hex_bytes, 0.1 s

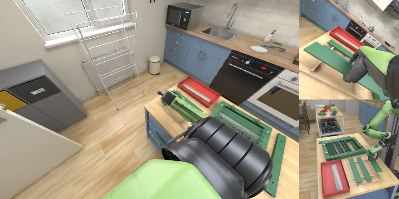R 192 603 418, 7 100 4, 82 -8 57, 26, tips 15 19 124, 15 75 125, 6 44 63, -10 42 56. Base. Head -35 52. Camera 704, 0 79 62, 100 0 0

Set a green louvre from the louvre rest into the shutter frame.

800800800800800800E458008008008008008008008008008008008008008007F6800800
